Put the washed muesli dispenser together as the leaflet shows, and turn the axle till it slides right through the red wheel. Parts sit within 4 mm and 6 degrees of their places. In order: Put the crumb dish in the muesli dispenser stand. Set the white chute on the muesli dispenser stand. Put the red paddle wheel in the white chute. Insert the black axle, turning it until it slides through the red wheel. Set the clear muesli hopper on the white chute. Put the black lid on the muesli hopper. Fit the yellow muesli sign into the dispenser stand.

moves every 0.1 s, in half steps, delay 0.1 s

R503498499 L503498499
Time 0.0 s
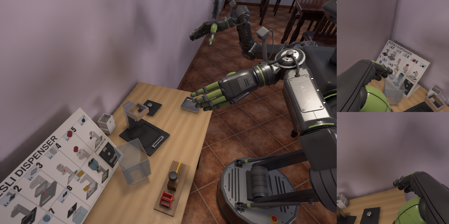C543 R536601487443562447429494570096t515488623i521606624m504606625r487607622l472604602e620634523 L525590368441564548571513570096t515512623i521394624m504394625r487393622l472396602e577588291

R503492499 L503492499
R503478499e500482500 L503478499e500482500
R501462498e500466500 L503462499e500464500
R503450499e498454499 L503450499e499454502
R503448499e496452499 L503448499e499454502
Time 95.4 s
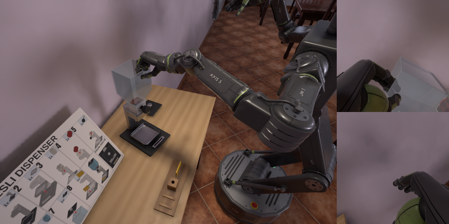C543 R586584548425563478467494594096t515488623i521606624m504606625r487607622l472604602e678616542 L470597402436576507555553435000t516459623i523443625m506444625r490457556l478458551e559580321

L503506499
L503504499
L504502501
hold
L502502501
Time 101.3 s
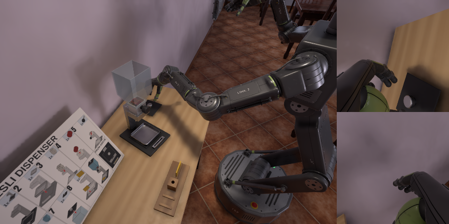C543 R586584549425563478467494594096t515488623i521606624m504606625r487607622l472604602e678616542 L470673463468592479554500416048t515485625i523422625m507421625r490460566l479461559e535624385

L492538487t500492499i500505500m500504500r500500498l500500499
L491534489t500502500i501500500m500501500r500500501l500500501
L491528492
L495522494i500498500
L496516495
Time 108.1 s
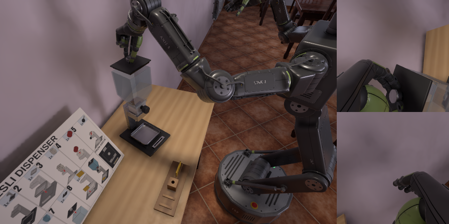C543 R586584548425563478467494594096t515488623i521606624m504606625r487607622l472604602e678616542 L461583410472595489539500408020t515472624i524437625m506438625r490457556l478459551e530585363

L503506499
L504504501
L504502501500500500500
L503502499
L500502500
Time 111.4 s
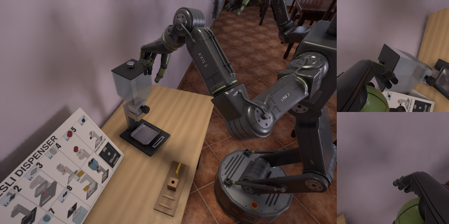C543 R586584548425563478467494594096t515488623i521606624m504606625r487607622l472604602e678616542 L484594388470593477562501422042t515482624i524424626m506425625r490460566l479460559e551587328

L548576455497482501500
L541580458497484501500
L537582460499484502500
L535584463499484502500e554476474
L532586464497484501500
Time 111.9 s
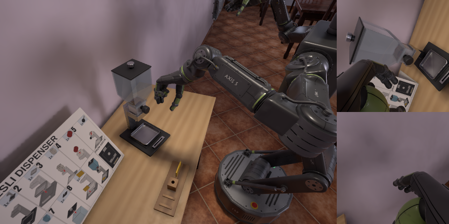C543 R586584548425563478467494594096t515488623i521606624m504606625r487607622l472604602e678616542 L494617377473592470574500433042t515482624i524424626m506425625r490460566l478461560e571576314

L529586464496482502500
L527588465496482502500
L524590468498482503500
L524590468498482503500
L521588469496482502500
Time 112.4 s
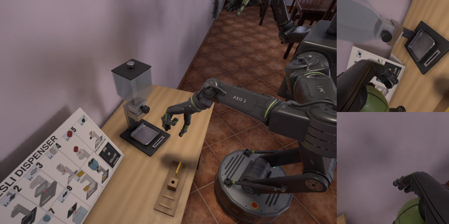C543 R586584548425563478467494594096t515488623i521606624m504606625r487607622l472604602e678616542 L501643367477590463585500447042t515482624i524424626m506425625r490460566l478461560e575574313

L519584472496482502500
L517576475496482502500
L516568477495482504500
L512558479497484505500
L511546483498486503500
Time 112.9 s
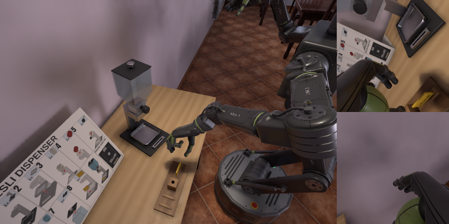C543 R586584548425563478467494594096t515488623i521606624m504606625r487607622l472604602e678616542 L505664360482588457592500461042t515482624i524424626m506425625r490460566l478461560e569578315

L507526490
hold
hold
hold
L503514502t500489500i500511500m500511500
L503534502t500494499i499503499m500503499l500500499
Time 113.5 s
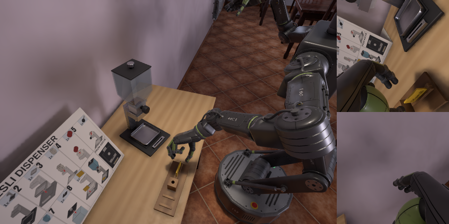C543 R586584548425563478467494594096t515488623i521606624m504606625r487607622l472604602e678616542 L506667359483588455593500465042t515482624i524424626m506425625r490460566l478461560e567579316

L503540499499498502500t500497500i499504500m500504500l501500500
L501540498t500496500i500505500m500505500
L500536493t500498500i500504500m500504500
L497532486t500496500i500505500m500504500
L497524486t500494499i500503499m500503499l500500499
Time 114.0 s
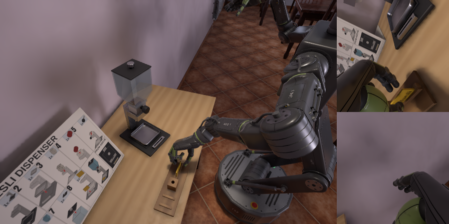C543 R586584548425563478467494594096t515488623i521606624m504606625r487607622l472604602e678616542 L505679358483587455594501465024t515473624i524434625m506434625r490460566l479461560e561584319

L500516490t501487497i499507499m500506498r500500497l500500498
L502508494t500498500i500502500m500502500r499500500l500499500
Lt500493498i499504499m500504499r500500499l500499499
Lt499507502i501497501m500497501r500500502l500500501
hold
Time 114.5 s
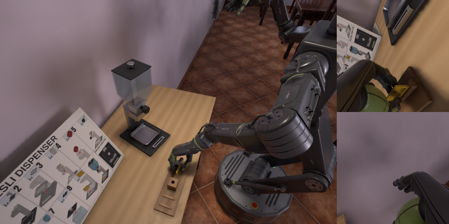C543 R586584548425563478467494594096t515488623i521606624m504606625r487607622l472604602e678616542 L505682356483587455594501465011t516465623i523439625m506438624r490460565l479461559e560585320

hold
hold
hold
L500496500
hold
hold
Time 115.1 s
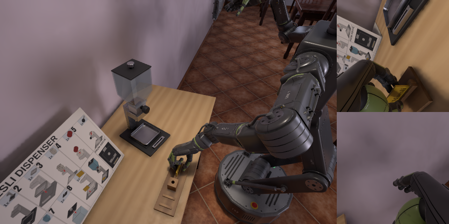C543 R586584548425563478467494594096t515488623i521606624m504606625r487607622l472604602e678616542 L504682356483587455594501465020t515471625i524436626m506436625r490460566l479461559e560585320

hold
L501498498t500494500i500506500m500504501
hold
Lt500494500i500506500m500505500
L503500499t500494500i499507500m500506500
Lt500495500i500506500m500506500
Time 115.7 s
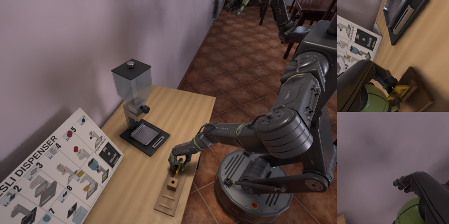C543 R586584548425563478467494594096t515488623i521606624m504606625r487607622l472604602e678616542 L504682356483587455594501465007t515464625i524443626m506441626r490460566l479461559e560585320

Lt500495500i500506500m500506500
Lt500499499i500502499m500506499
Lt501494498i498505498m500502498r500500499
Lt501488495i498508496m500503497r500500497l500499498
Lt502482494i498506497m500504497l501500497
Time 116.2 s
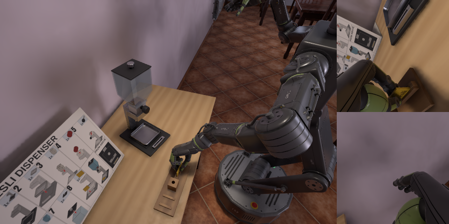C543 R586584548425563478467494594096t515488623i521606624m504606625r487607622l472604602e678616542 L504682356483587455594501465001t515463625i523449626m506447625r490460566l479461559e560585320

Lr500500497l501499497
L502494501r500500497l501499498
L502484501t503484494i499505497r500500497l501500498
L501472503i499505497r500500497l500500498
L494468515500504500500
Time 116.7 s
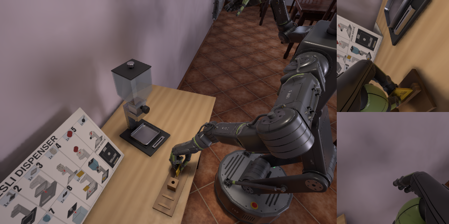C543 R586584548425563478467494594096t515488623i521606624m504606625r487607622l472604602e678616542 L504680356483587455594501465000t514462625i523449626m507447625r490460560l479460555e561584319

L486470531500508500500r500499497l500500498
L473480550500512500500
L463486564500514500500i499504498r500499498l500499498
L455490573502516501500
L453490579502516501500
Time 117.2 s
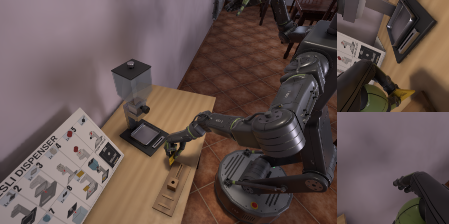C543 R586584548425563478467494594096t515488623i521606624m504606625r487607622l472604602e678616542 L496675370478588457589501455000t514462624i523450626m507446625r490459557l478459552e556588323

L455490576500514500500t504484495i499504498r499499499l500499499
L460492569500512500500
L468494561502512501500
L473496554502514501500i499504498r500498499
L477496545502514501500
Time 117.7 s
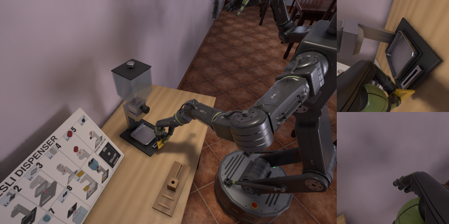C543 R586584548425563478467494594096t515488623i521606624m504606625r487607622l472604602e678616542 L485674389473588461583501444000t514462625i523450626m507446625r490458556l478458551e547596332

L481498535500512500500e481504521
L489498519500508500500e487498515
L497496508e497500505
Lt505484494i499504498
hold
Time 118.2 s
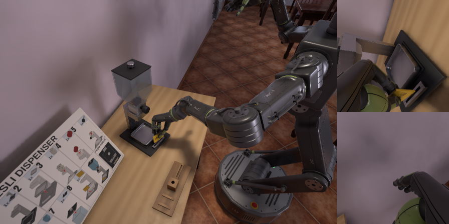C543 R586584548425563478467494594096t515488623i521606624m504606625r487607622l472604602e678616542 L482674394471588463579501439000t514462625i523450626m507446625r490457556l478458551e545596335

L503498499501498503500
L503500499499494509500
L504502498497490512500
L504504498497486515500
L504506498496484517500
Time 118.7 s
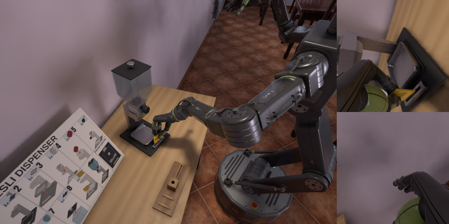C543 R586584548425563478467494594096t515488623i521606624m504606625r487607622l472604602e678616542 L482674394466585459583506445000t514462625i523450626m507446625r490457556l478458551e544598336

L503508499496484517500
L504508501497486515500
hold
L503500499498498503500
hold
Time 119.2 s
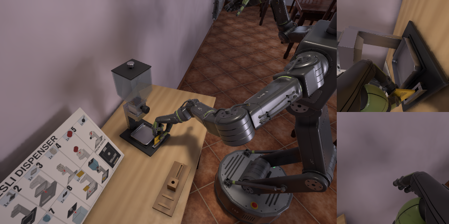C543 R586584549425563478467494594096t515488623i521606624m504606625r487607622l472604602e678616542 L482676393462580454587514453000t514462625i523450626m507446625r490457556l478458551e542602340

L502498501500500500500
hold
L502500501
L502502501t506483494m499505498
L500504500497502501500
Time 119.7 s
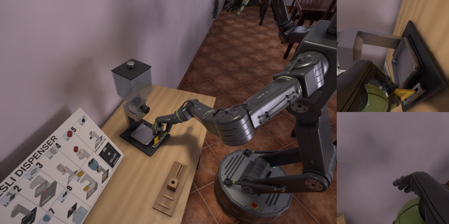C543 R586584548425563478467494594096t515488623i521606624m504606625r487607622l472604602e678616542 L482677394462580453587514453000t514462625i523450626m507446625r490457556l478458551e542602340

L500502500
L500500500500500500500
L502500501
L501500503
L501500503
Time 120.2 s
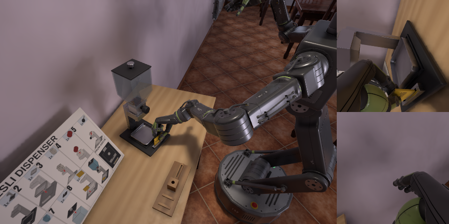C543 R586584548425563478467494594096t515488623i521606624m504606625r487607622l472604602e678616542 L481678394462580453587513452000t514462625i523449626m506446625r490457556l478458551e541603341

hold
L501498503
L502500504
L505500503
L506500502
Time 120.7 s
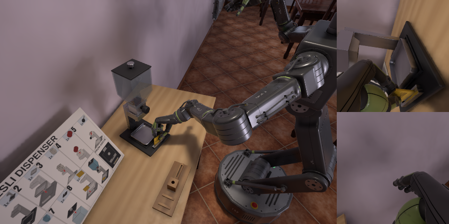C543 R586584548425563478467494594096t515488623i521606624m504606625r487607622l472604602e678616542 L481678395462580453587513452000t514462625i523450626m506446625r490457556l478458551e541603342

L504502501504500498500
L502504497508500496500
L499504494510500492500
L499504494510500492500
L499504494510500492500
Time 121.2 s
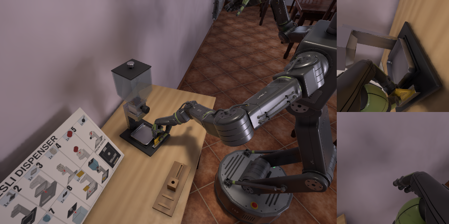C543 R586584548425563478467494594096t515488623i521606624m504606625r487607622l472604602e678616542 L481680394466584458587512453000t514462625i523449626m506446625r490457556l478458551e542602340

L499504494i500503498
L499504497504500498500
L501502498
hold
hold
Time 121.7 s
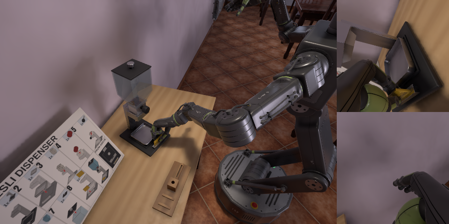C543 R586584548425563478467494594096t515488623i521606624m504606625r487607622l472604602e678616542 L481681394468587462588512454000t515462625i524450626m506446625r490457556l478458551e542602339

Lt504487495i499502499m500504498
L501498498t501496499i500501500m500501500
Lt500501500i500499500m500499500
Lt500503500i500496501m500497500
Lt500505500i500494501m500495500
L503494499t501510499i500484499m500490500r500502503l501502502
L504482501t501508500i500483499m500493500r500504505l501503503
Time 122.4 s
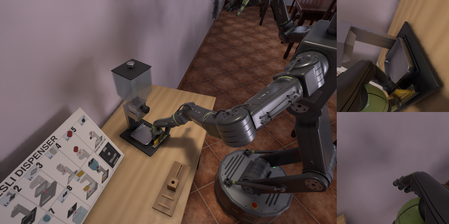C543 R586584549425563478467494594096t515488623i521606624m504606625r487607622l472604602e678616542 L481681394468587462588512453005t514466625i523449626m506443625r490457556l478458551e542602339

L507470505t501503500i500487500r500501505l500502505
L509456508i500497500m500499500r500501503l500501504
L510446514t500498500i500502500r500500502
L513438516r500500502l501500502
L516432519r500500502
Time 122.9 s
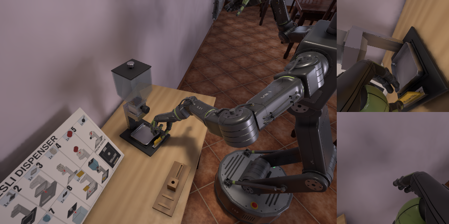C543 R586584548425563478467494594096t515488623i521606624m504606625r487607622l472604602e678616542 L482673396468587462588512453021t515471625i523434626m506436625r490460562l478461556e543599337

L520434521r500500502l501500502
L518440520r500500502
L518448517r500500502
L514458515r500500502l500500501
L509474508
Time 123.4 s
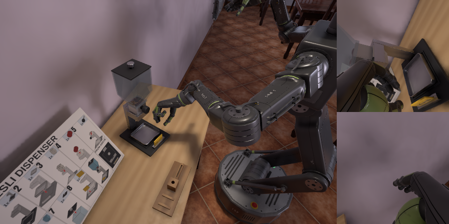C543 R586584549425563478467494594096t515488623i521606624m504606625r487607622l472604602e678616542 L487655401468587462588512453020t515471625i523435626m506436625r490460565l479461559e544595336

hold
hold
L501498498
hold
hold
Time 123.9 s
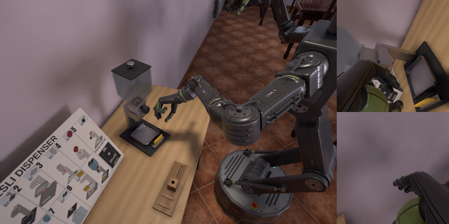C543 R586584548425563478467494594096t515488623i521606624m504606625r487607622l472604602e678616542 L488653402468587462588511453020t515471625i523435626m506436625r490460566l479461560e544595336

hold
hold
hold
hold
L515494486t500507500i500494500m500493500
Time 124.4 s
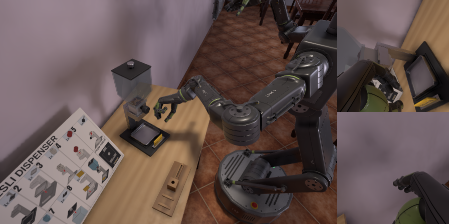C543 R586584548425563478467494594096t515488623i521606624m504606625r487607622l472604602e678616542 L488653402468587462588511453020t515471625i523435626m506436625r490460566l479461560e544595336

L528492470t500517500i500483500m500482500
L536490462t500516500
L537488460
L533488462
L529492469
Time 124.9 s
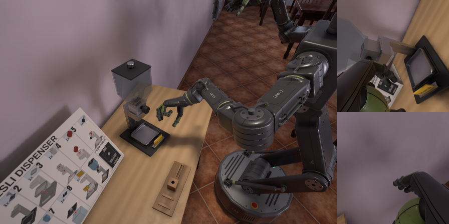C543 R586584548425563478467494594096t515488623i521606624m504606625r487607622l472604602e678616542 L495651393468587462588512453054t515487625i524419626m506418625r490460566l479461560e551590327

L517496482
hold
hold
hold
L503496499
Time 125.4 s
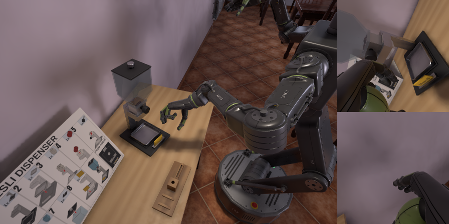C543 R586584549425563478467494594096t515488623i521606624m504606625r487607622l472604602e678616542 L497651390468587462588511453055t515488625i524418626m506418625r490460566l479461560e553589325

hold
hold
hold
hold
hold
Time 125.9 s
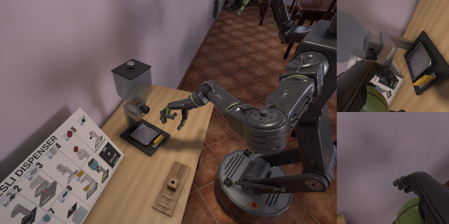C543 R586584548425563478467494594096t515488623i521606624m504606625r487607622l472604602e678616542 L498651390468587462588511453055t515488625i524418626m506418625r490460566l479461560e553589325

hold
hold
hold
hold
hold
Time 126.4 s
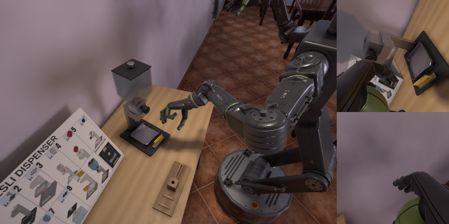C543 R586584548425563478467494594096t515488623i521606624m504606625r487607622l472604602e678616542 L497651390468587462588511453055t515488625i524418626m506418625r490460566l479461560e553589325

done
